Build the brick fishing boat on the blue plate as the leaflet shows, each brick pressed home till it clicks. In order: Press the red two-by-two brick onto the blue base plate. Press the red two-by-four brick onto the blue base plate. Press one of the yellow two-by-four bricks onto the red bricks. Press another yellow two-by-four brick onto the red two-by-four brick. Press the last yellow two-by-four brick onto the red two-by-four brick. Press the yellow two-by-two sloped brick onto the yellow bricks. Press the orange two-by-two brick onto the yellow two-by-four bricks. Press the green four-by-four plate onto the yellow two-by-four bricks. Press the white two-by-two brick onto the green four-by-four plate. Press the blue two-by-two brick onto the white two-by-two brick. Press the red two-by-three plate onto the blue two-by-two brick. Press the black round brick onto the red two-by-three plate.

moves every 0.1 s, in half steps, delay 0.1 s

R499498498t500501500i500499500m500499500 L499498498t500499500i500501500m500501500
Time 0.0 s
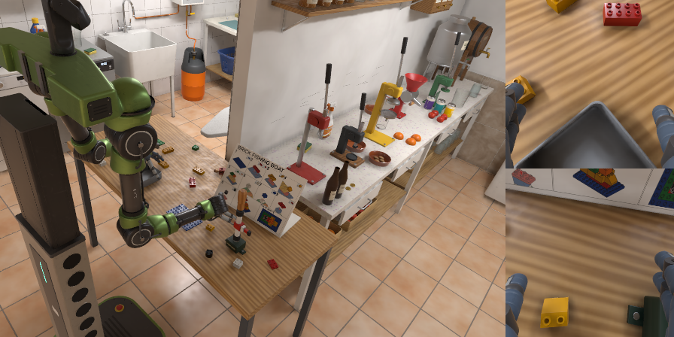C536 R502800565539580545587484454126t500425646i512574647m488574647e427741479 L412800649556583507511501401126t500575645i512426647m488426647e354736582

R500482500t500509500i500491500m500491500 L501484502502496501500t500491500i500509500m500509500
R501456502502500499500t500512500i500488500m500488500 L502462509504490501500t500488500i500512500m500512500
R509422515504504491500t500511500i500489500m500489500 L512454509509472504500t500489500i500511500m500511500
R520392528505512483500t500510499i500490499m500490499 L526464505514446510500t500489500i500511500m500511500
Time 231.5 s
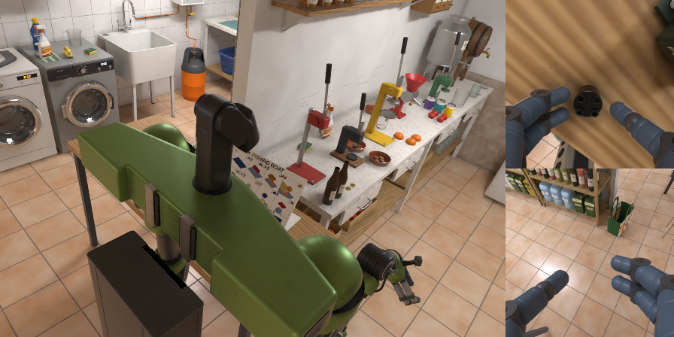C536 R645719420570570487480502402043t500470645i512530646m488530646e558738362 L491808522500600500600500491041t500530645i512472647m488472646e465740438

hold
hold
L501498498
hold
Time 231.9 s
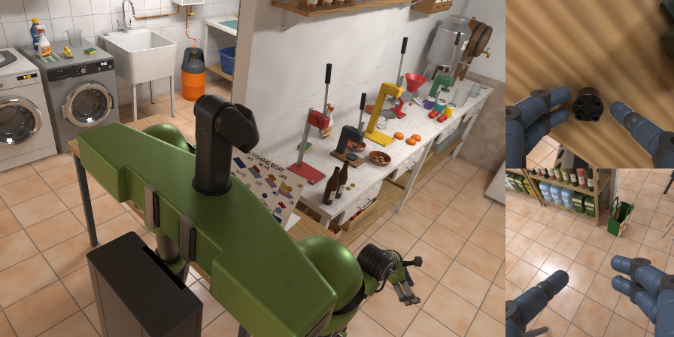C536 R645719419570570487480502402043t500470645i512530646m488530646e558738362 L491811522500600500600500491041t500530646i512472647m488471646e465740439

Lt500494500i500505500m500505500
L499500496
L502500494t500494500i500505500m500505500
Lt500494500i500505500m500505500
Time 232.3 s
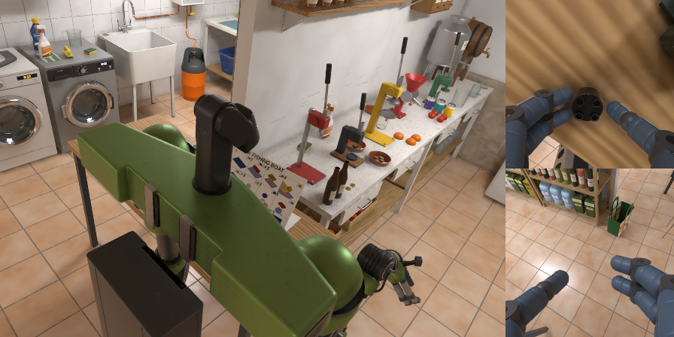C536 R645719419570570487480502402043t500470645i512530646m488530646e558738362 L491810522500600500600500491033t500525646i512476647m488475646e465740438

Lt500494500i500505500m500505500
Lt500494500i500505500m500505500
L494486500503498503500t500500499i500500499m500501500
L488464507509498504500t500487495i500510497m500509497
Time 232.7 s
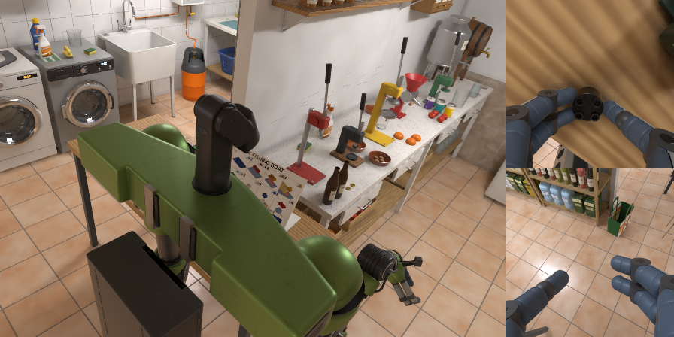C536 R645719419570570487480502402043t500470645i512530646m488530646e558738362 L492810521500600500600500491025t500521646i512478647m488479647e465740438

L472444522525494507500t500474487i500520492m500519492
L449434545547488508500t500466481i500528488m500526488
L430430564562478508500t500468482
L421424583563470506500t500470484
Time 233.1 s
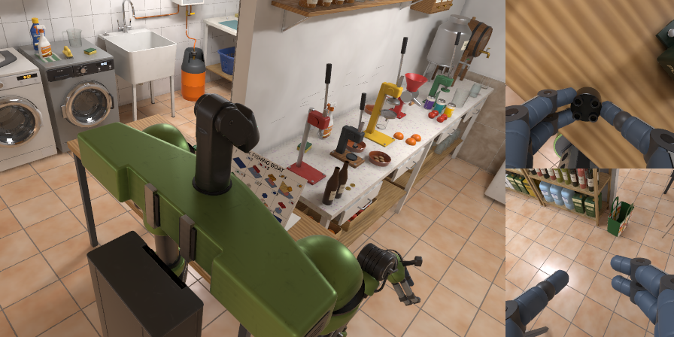C536 R645719419570570487480502402043t500470645i512530646m488530646e558738362 L486802527496598517600505496021t500518644i512478646m488480646e465740433

L419422597553462503500m500526489
L422422608540458498500
L427424615526456494500
L427428622515454489500
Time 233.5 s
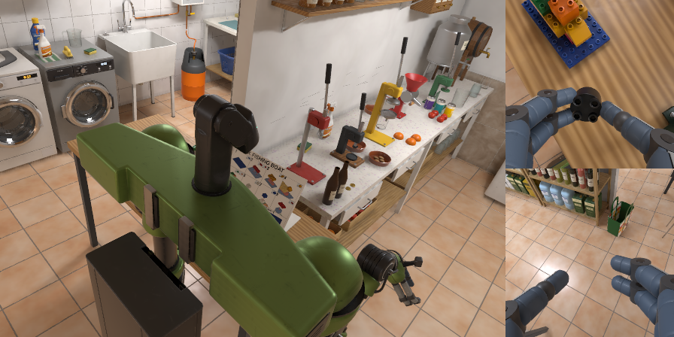C536 R645719419570570487480502402043t500470645i512530646m488530646e558738362 L473789544489590543598503519021t500517644i512478646m488480646e464741429

L425436623502452484500
L420446626490452481500
L419458621476450475500
L421474614460446471500
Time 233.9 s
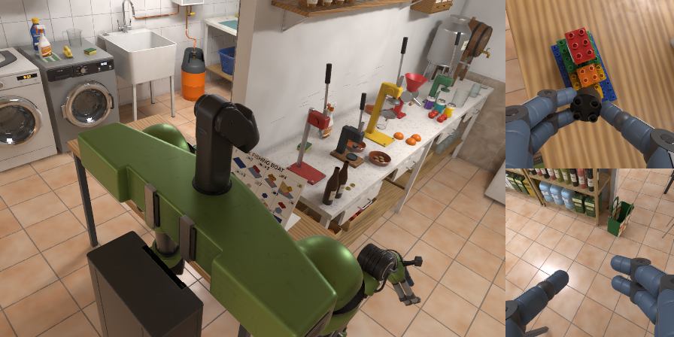C536 R645719419570570487480502402043t500470645i512530646m488530646e558738362 L460779565485591539589495545021t500517644i512478646m488480646e462738447

L430486593452448469500
L445496568450452470500
L464506542459462475500
L480520520473474485500
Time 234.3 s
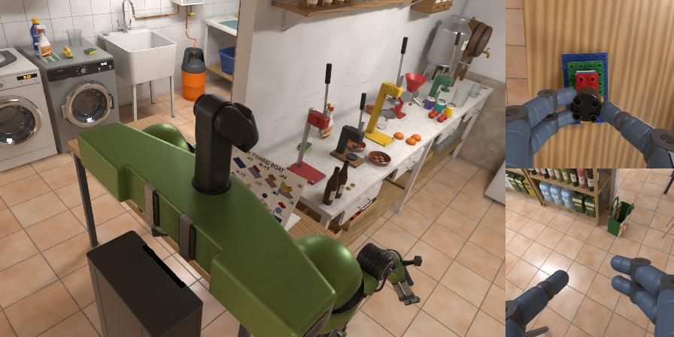C536 R644719420570570487480502402043t500470645i512530646m488530646e558738362 L449778581495599509571497571021t500517644i512478646m488480646e455725475

L492524506486484492500
L496520499
L499512498t500471485i500529487
hold
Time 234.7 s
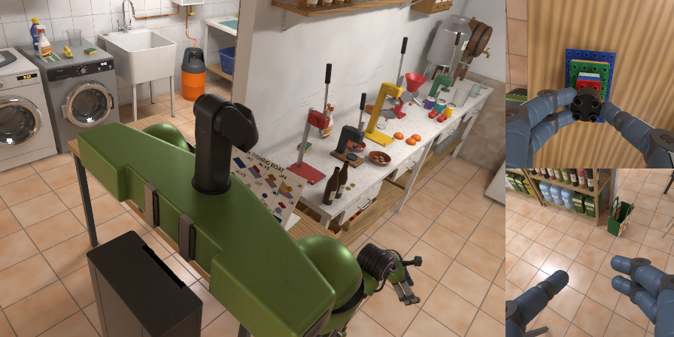C536 R645719419570570487480502402043t500470645i512530646m488530646e558738362 L447782582500600500564501577021t500517644i512478646m488480646e452718484

hold
hold
hold
L501498496
hold
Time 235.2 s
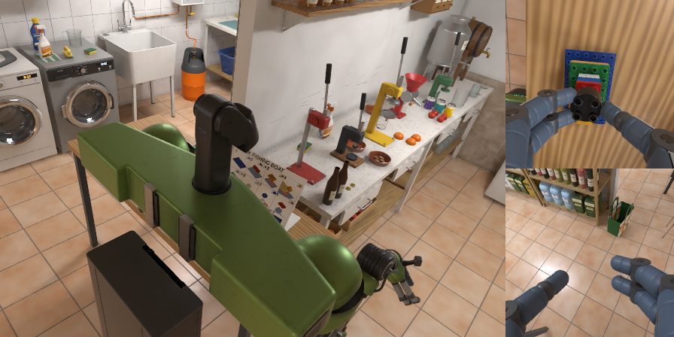C536 R645719419570570487480502402043t500470645i512530646m488530646e558738362 L447783582500600500564500577021t500518644i512479646m488480646e452717484

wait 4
L501496496
hold
hold
hold
L501506496497500503500t500472486m500527488
L503514497494500507500
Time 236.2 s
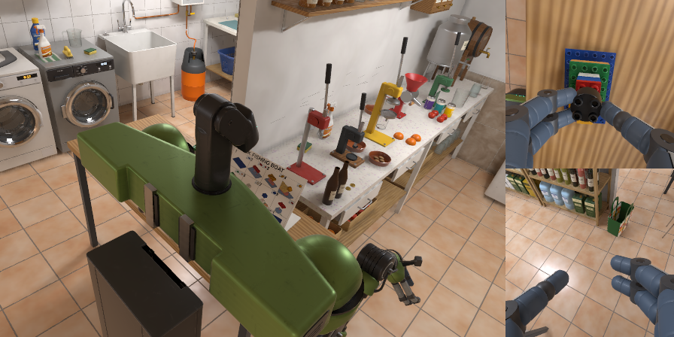C536 R645719419570570487480502402043t500470645i512530646m488530646e558738362 L448783582500600500564501577021t500518644i512479646m488480646e452718484

L503512497494500507500
L503508497497500505500
hold
L501500496
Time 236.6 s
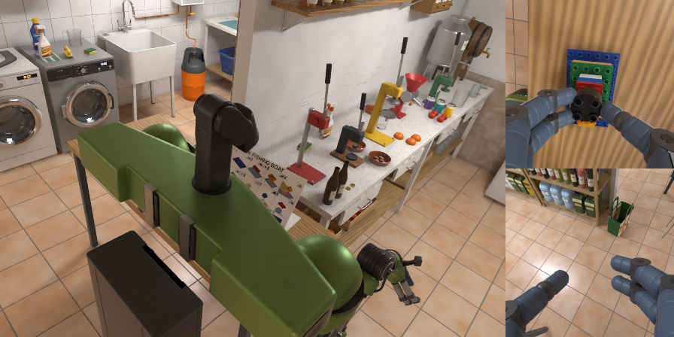C536 R645719419570570487480502402043t500470645i512530646m488530646e558738362 L448785582496600497563505577021t500518644i512479646m488480646e453716486

L499502496
L499506496
L501514498
L501520498
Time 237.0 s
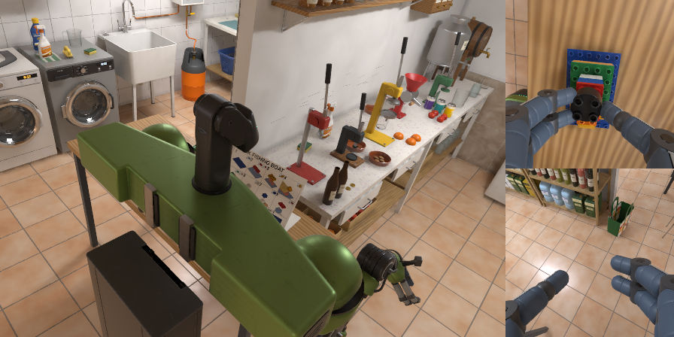C536 R645719419570570487480502402043t500470645i512530646m488530646e558738362 L448786582496600497563505577021t500518644i512479646m488480646e453716486

L501524498
L501528496
L501524496
Lt500470484i500527489m500525490
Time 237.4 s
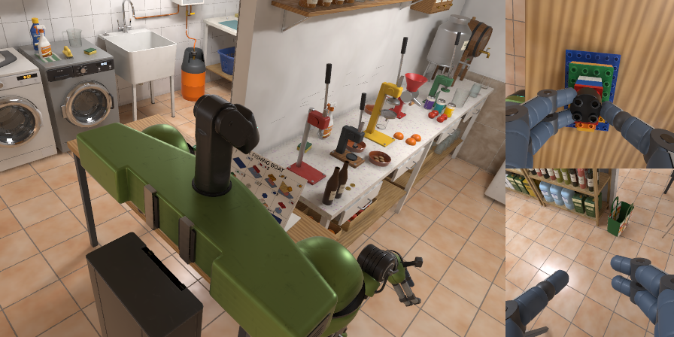C536 R645719419570570487480502402043t500470645i512530646m488530646e558738362 L448787582496600497563505577021t500518644i512479646m488480646e453715487

L501516496
L499508496
L499502496
L499498496
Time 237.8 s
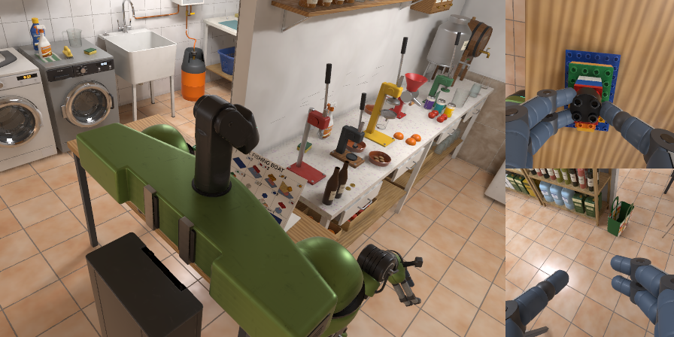C536 R645719419570570487480502402043t500470645i512530646m488530646e558738362 L448787582495600497563505577021t500517644i512478646m488480646e453715487

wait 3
L499498496t500477489i500521493m500520493
L501496496t500492497i500507498m500507498
Lt500501500i500499500m500499500
L501492496t500502500i500498500m500498500
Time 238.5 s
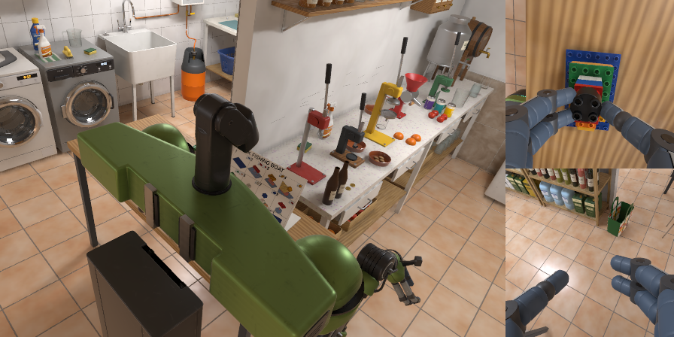C536 R645719419570570487480502402043t500470645i512530646m488530646e558738362 L448787582496600497563505577023t500518644i512478647m488479646e453716486

L501468496504502499500t500503500i500497500m500497500
L503446495511502499500t500503500i500496500m500496500
L507446481533506500500t500514501i500488500m500488500
L513460458555510502500t500522501i500482500m500481500
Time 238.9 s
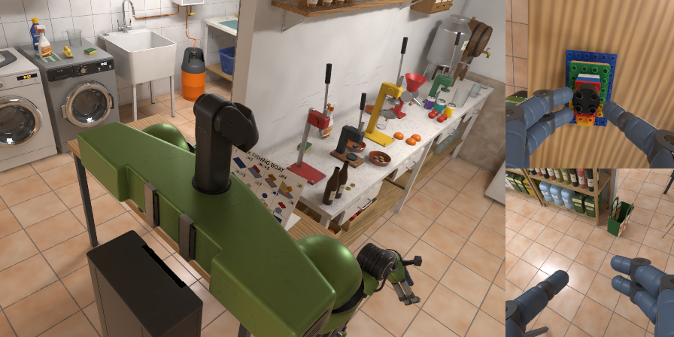C536 R645719420570570487480502402043t500470645i512530646m488530646e558738362 L448782582496600500564502577031t500522644i512474647m488475646e453718484

L513464427572508502500t500519501i500485500
L511452402581502500500
L507438386572496502500
L506430382559492505500t500502500
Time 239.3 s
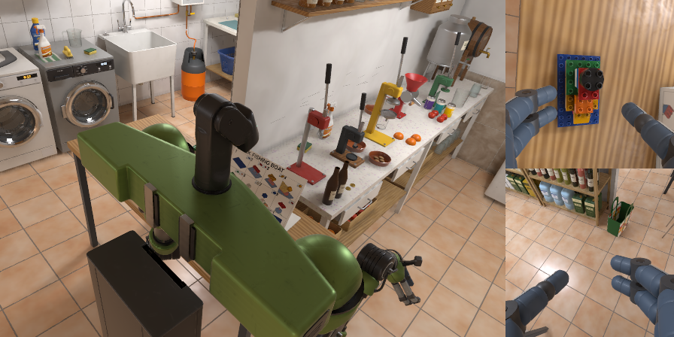C536 R645719419570570487480502402043t500470645i512530646m488530646e558738362 L450775572496592539567473569068t500543645i512458647m488458646e457734458

L506436398541490509500
L502448420529492508500
L501466449
L499482473508498502500
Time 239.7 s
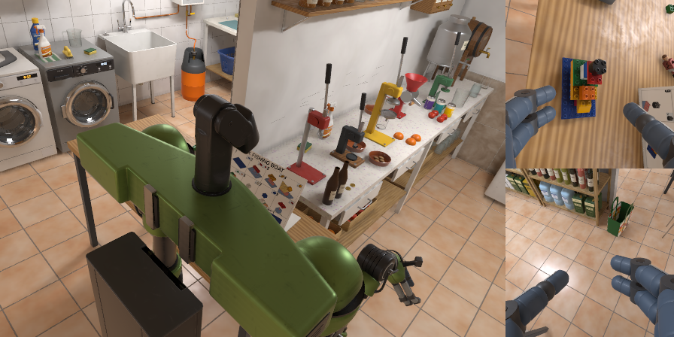C536 R645719419570570487480502402043t500470645i512530646m488530646e558738362 L451765556490580560565460564069t500544645i512457647m488457646e462741430

hold
hold
hold
hold
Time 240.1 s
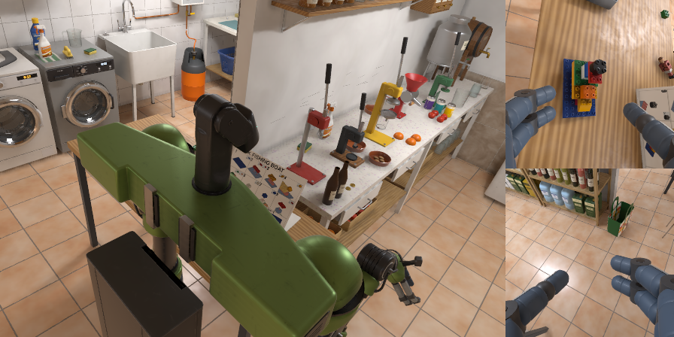C536 R645719419570570487480502402043t500470645i512530646m488530646e558738362 L451763554490578561565459564069t500544645i512457647m488457646e463741426

hold
hold
hold
hold
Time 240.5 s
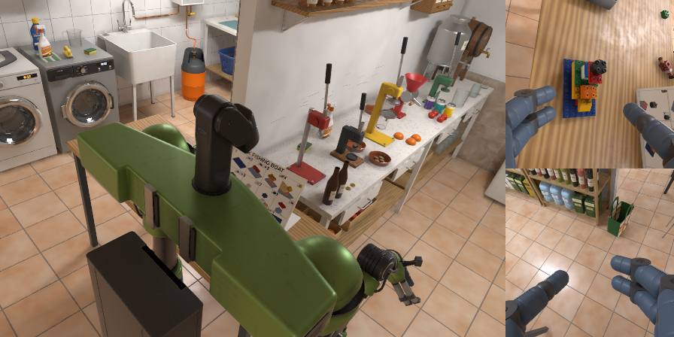C536 R645719419570570487480502402043t500470645i512530646m488530646e558738362 L451763554490578561565459564069t500544645i512457647m488457646e463741426

hold
hold
hold
hold
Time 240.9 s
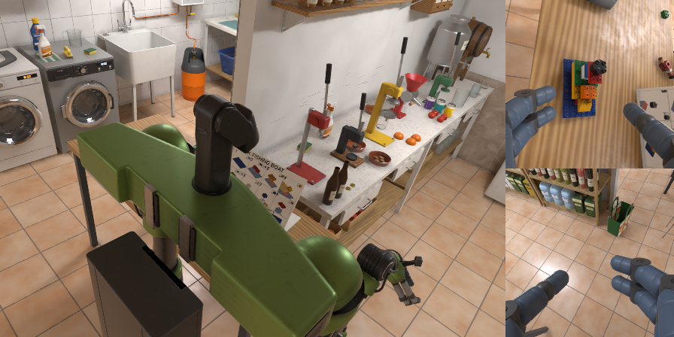C536 R645719419570570487480502402043t500470645i512530646m488530646e558738362 L451763554490578561565459564069t500544645i512457647m488457646e463741426

done
